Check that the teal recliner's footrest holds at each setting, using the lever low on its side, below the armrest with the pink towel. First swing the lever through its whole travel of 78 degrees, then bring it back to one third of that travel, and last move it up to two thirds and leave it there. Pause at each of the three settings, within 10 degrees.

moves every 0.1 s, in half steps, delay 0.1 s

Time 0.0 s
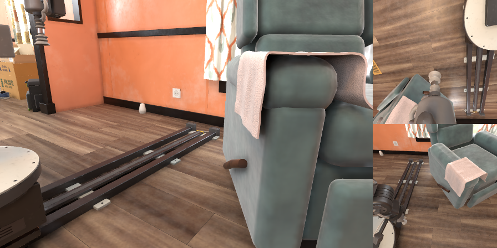C517 R434496363502599489416508553040e392372389

hold
B503500500
B510500500
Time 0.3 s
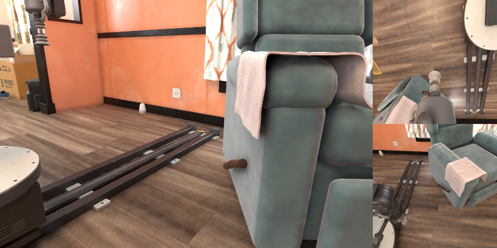C517 R434496363502599489416508553040e392372389

B520500500
B531500500
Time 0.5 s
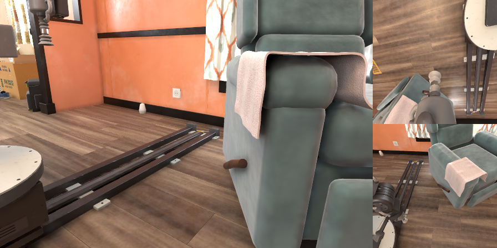C517 R436496366502599489416508553040e395372392

B540500500
B548500500
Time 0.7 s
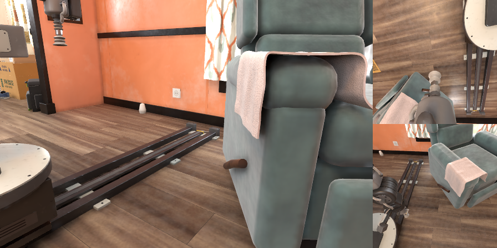C517 R441496373502599489416508553040e400372400

B554500500
B560500500
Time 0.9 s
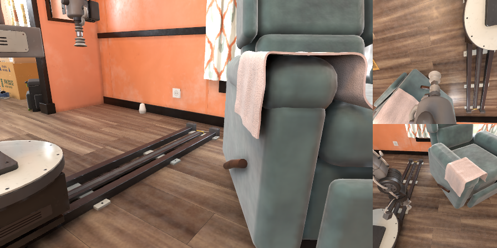C517 R448496383502599489416508553040e406372409

B563500500
B566500500
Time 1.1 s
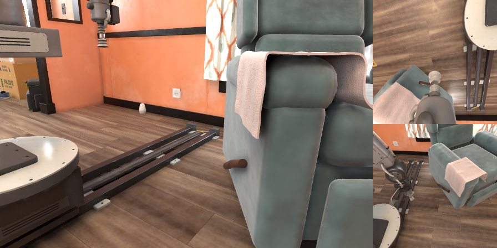C517 R456496395502599489416508553040e414372421

B566500500
B565500500
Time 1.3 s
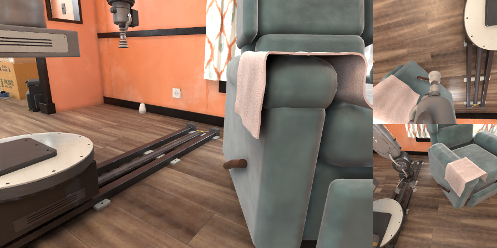C517 R465496407502599489416508553040e423372433

B563500500
B560499500
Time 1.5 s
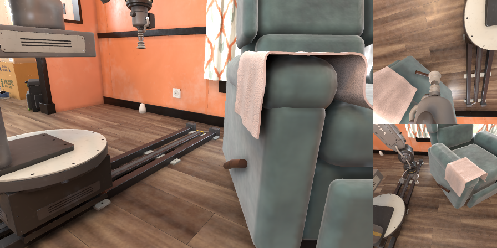C517 R473496418502599489416508553040e431372445

B554499500
B547501500
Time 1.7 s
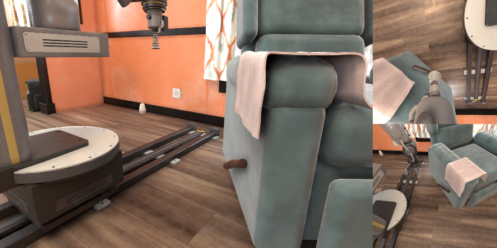C517 R482496431502599489416508553040e438372455

B539501500
B530499500
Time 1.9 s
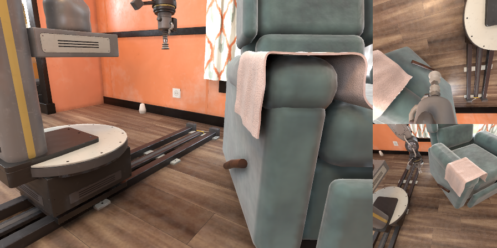C517 R485496436502599489416508553040e443372463

B521499500
B511500500
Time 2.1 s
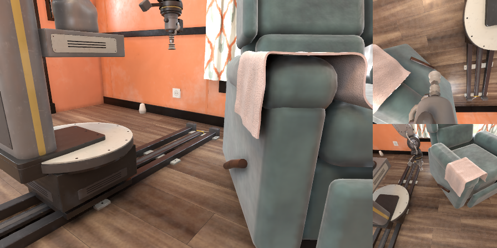C517 R488496440502599489416508553040e447372467

hold
hold
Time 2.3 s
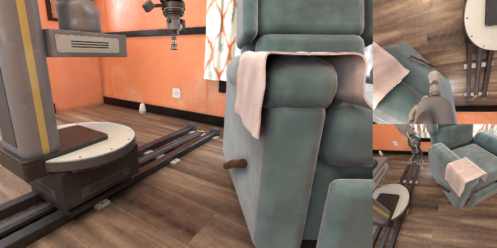C517 R489496441502599489416508553040e447372467

B500500500
R500506500
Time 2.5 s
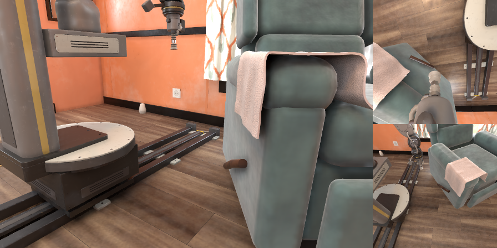C517 R489496441502599489416508553040e447372467

R500516500e500516500
R500526500e498528502
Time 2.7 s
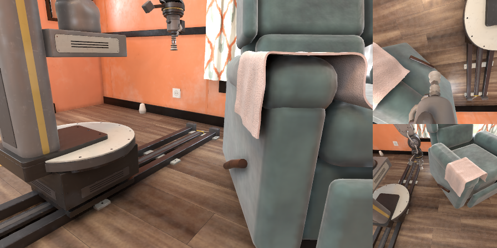C517 R489498441502599489416508553040e447374467

R500534500e498536502
R500544500e502542498
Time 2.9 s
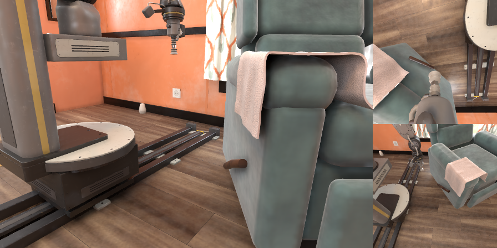C517 R489502441502599489416508553040e447378467

R500552500e508548496
R500548500e506544498
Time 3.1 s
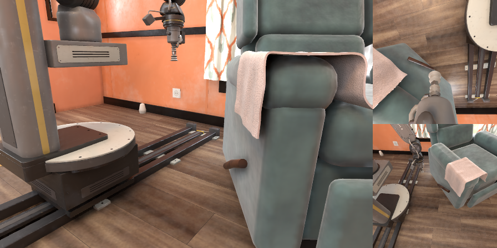C517 R489507441502599489416508553040e448383467

R500540500e502540500
R500536500e498536502
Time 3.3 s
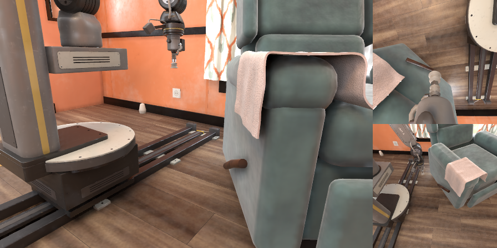C517 R489512441502599489416508553040e448388467

R500538500e498538500
R500540500e500540500
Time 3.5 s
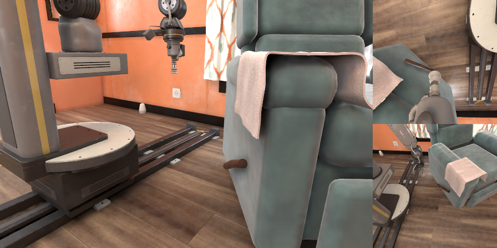C517 R489516441502599489416508553040e448392467

R500538500e498538500
R500538500e500540500
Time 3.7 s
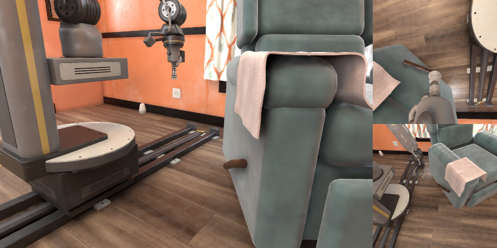C517 R489521441502599489416508553040e448396467

R500538500e498538500
R500540500e500540500
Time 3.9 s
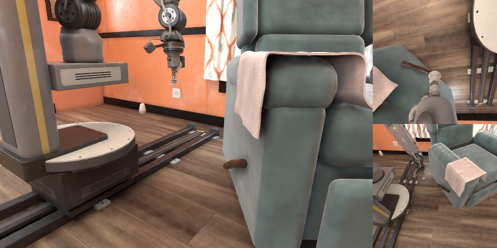C517 R489525441502599489416508553040e448401467

R500540500e500540500
R500540500e500540500
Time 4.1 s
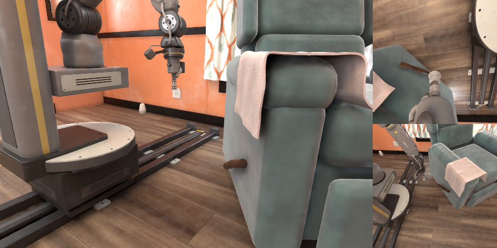C517 R489530441502599489416508553040e448405467

R500540500e500540500
R500540500e500540500
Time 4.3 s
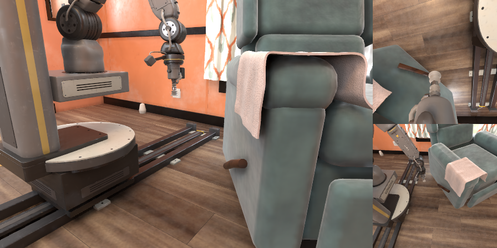C517 R489534441502599489416508553040e448410467

R500538500e498540502
R500540500e500540500
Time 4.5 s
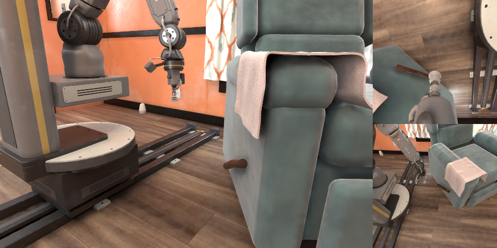C517 R489540441502599489416508553040e448414467

R500540500e500540500
R500532500e494536502
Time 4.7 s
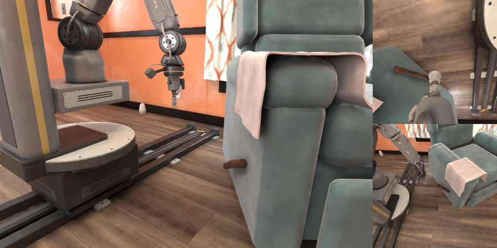C517 R489543441502599489416508553040e448419467

R500522500e490528504
Re494514502
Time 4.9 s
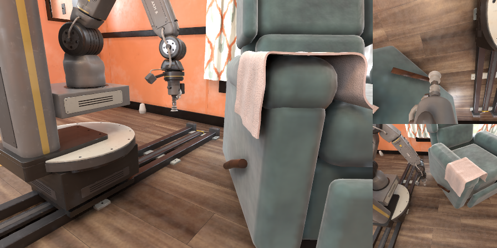C517 R489546441502599489416508553040e447422467

hold
hold
